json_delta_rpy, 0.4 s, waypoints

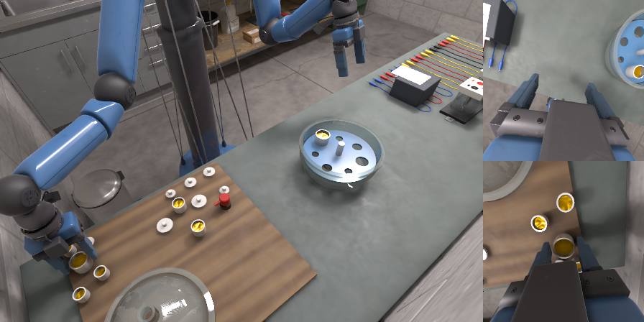R 378 -708 45, 16 -4 -99, -22 -98 0, 52. L 508 209 184, 39 0 -92, 0 -100 0, 94. Base. Camera 850 -601 663, -49 44 -75, 71 70 -5

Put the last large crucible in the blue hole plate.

{"right": {"position": {"x": 0.2, "y": -0.1, "z": 0.5}, "rotation": {"roll": 0.0, "pitch": 0.0, "yaw": -0.4}, "grip": 0.37}, "base": {"forward": 0.1, "left": 0.1, "turn_left": 0.0}}
